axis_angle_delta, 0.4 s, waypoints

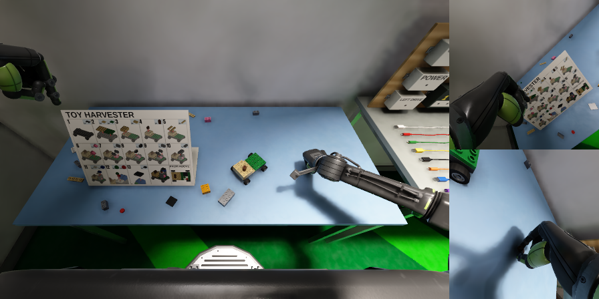R 463 -349 773, 3 -32 -95, 99 11 -1, 4, tips 15 32 125, 16 58 126, 7 44 68, -10 41 60, -22 40 55. L 400 361 1172, 0 -1 -100, -98 18 0, 0, tips 21 -44 80, 18 -47 124, 6 -43 74, -10 -40 66, -22 -38 60. Base. Head 0 54. Camera 95 1 1416, 59 0 -81, 0 -100 0

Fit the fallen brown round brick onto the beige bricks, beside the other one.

right position: 0.1 -0.2 0.2; rotation: 0.99 0.12 0.00 17.7; gripper: 0.0; thumb: 0.0 0.5 -0.2; index: 0.1 -0.6 -0.2; middle: 0.0 0.0 0.0; ring: 0.0 0.0 0.0; little: 0.1 0.0 0.0
left position: -0.1 -0.1 0.1; thumb: 0.0 0.0 0.0; index: 0.0 0.0 0.0; middle: 0.0 0.0 0.0; ring: 0.0 0.0 0.0; little: 0.0 0.0 0.0
base: 0.0 0.0 0.0
head: 0.2 -0.2
